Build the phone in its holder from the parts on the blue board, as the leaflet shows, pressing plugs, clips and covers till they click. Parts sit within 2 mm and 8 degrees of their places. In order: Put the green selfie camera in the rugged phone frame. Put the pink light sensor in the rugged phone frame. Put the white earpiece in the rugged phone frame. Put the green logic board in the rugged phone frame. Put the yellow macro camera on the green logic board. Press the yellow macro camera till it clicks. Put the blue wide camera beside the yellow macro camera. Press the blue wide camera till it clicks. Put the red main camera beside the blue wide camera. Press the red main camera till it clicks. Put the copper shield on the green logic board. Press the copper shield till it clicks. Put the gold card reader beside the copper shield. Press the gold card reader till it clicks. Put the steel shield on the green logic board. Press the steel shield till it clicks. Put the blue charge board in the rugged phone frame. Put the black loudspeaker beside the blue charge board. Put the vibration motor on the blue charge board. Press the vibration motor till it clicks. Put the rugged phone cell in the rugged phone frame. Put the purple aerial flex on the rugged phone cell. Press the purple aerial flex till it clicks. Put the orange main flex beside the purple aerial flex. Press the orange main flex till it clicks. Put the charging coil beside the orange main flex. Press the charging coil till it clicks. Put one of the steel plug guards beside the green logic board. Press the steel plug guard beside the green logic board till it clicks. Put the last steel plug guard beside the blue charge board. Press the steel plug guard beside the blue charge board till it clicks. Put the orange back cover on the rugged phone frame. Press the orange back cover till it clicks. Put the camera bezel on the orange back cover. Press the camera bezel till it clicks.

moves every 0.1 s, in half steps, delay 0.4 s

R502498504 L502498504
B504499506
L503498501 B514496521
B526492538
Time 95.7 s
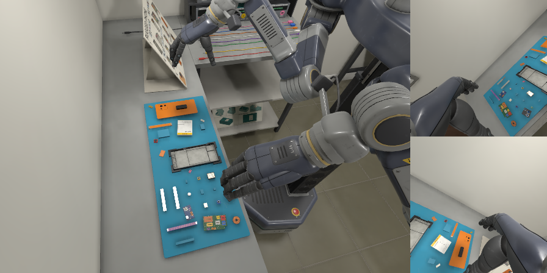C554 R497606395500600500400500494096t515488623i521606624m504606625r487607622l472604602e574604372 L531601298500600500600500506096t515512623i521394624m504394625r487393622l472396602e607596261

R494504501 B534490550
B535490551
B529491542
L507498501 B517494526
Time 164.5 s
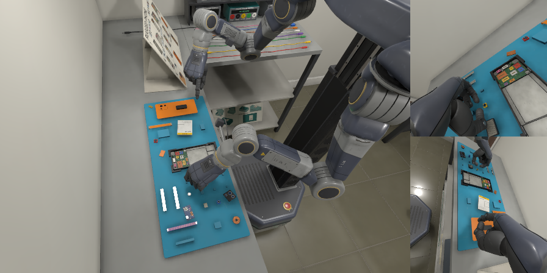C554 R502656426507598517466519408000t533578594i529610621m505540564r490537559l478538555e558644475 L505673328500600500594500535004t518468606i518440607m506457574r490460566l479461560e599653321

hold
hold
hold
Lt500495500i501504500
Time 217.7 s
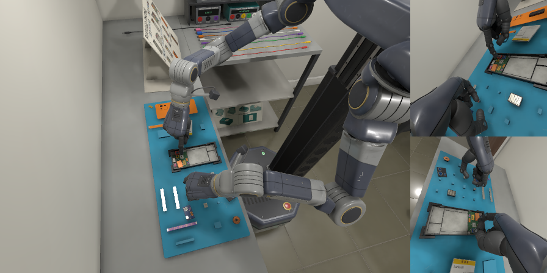C554 R489663363506598519474520406000t533578594i529610621m505540564r490537559l478538555e519631446 L505668316500600502595501468008t518470607i518437608m507457574r490460566l479461560e601646301

hold
hold
hold
R500498504 L502500504
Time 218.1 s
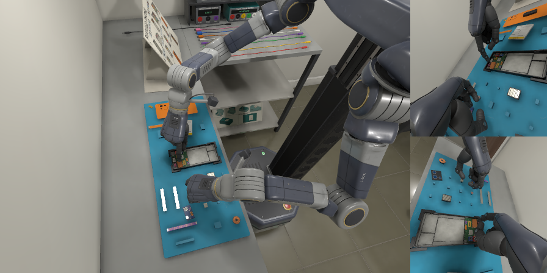C554 R488663359505598519474519406000t533578594i529610621m505540564r490537559l478538555e518629443 L506668314500600501594500465008t518470607i518437608m507457574r490460566l479461560e601645300

hold
hold
hold
R502510504
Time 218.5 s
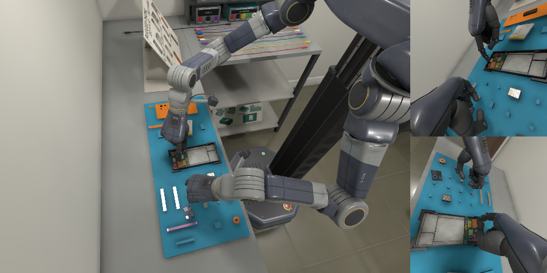C554 R488663359505598519474519405000t533578594i529610621m505540564r490537559l478538555e518630443 L506668314500600500594500465008t518470607i518437608m507457574r490460566l479461560e601645300

R502520504
R502526504
R503524501
R503518501
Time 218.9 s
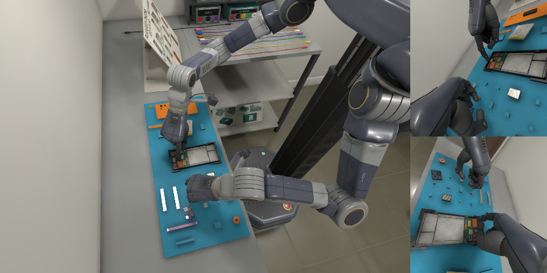C554 R488664359505598519474519405000t533578594i529610621m505540564r490537559l478538555e518630443 L506668314500600501594500465008t518470607i518437608m507457574r490460566l479461560e601645300

R503510501
R501506502
R501504502
R504502503500504500500
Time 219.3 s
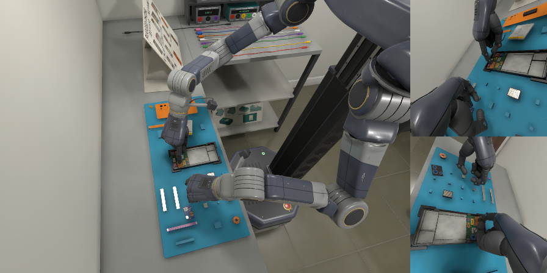C554 R488669359505598518474519405000t533578594i529610621m505540564r490537559l478538555e520632444 L506668314500600501594500465008t518470607i518437608m507457574r490460566l479461560e601645300

R507500501500510500500
R509500500500514500500
R511500499500518500500i499499501 L501498502
R512500501500516500500
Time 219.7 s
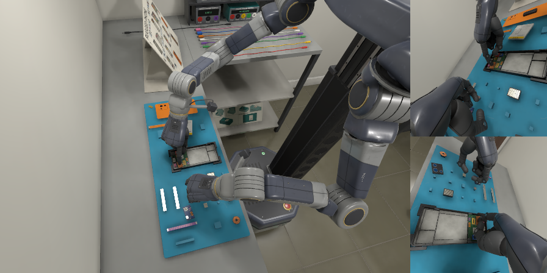C554 R488670359505598518473519406000t533578594i529610621m505540564r490537559l478538555e521632444 L506668314500600500594500465008t518470607i518437608m507457574r490460566l479461560e601645300

R509500500500512500500
hold
Ri500500499
R501494502
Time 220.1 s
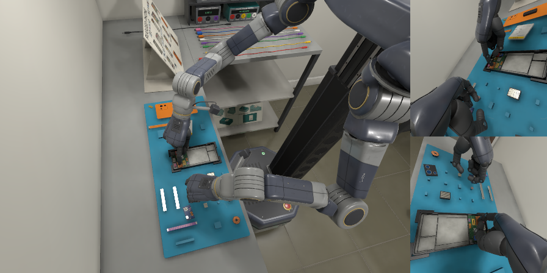C554 R489670359507598517463519409000t533578594i529610621m505540564r490537559l478538555e522634444 L506668314500600501594500465008t518470607i518437608m507457574r490460566l479461560e601645300

R499486503503498501500e487488500
R495470503501486502500e476476501
R488462503500474500500i500500501
R490474503499480498500
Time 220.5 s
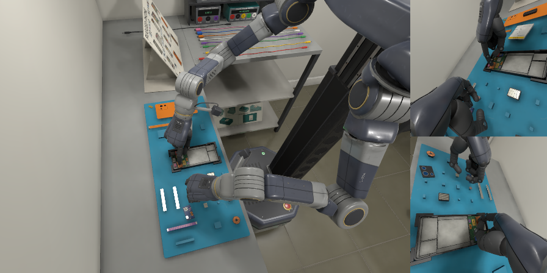C554 R490670359508598517459519410000t533578594i528610621m505540564r490537559l478538555e523635444 L506668314500600501594500465008t518470607i518437608m507457574r490460566l479461560e601645300

R496490502500492500500
hold
hold
R503508501
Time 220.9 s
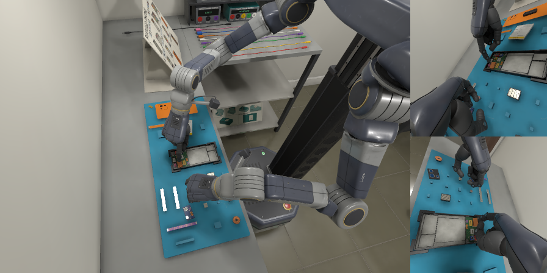C554 R488664359506598518470519406000t533578594i529611621m505540564r490537559l478538555e519631444 L506668314500600500594500465008t518470607i518437608m507457574r490460566l479461560e601645300

R501518502500498500500
R501524502500496500500
R501522502
R501514502500498500500
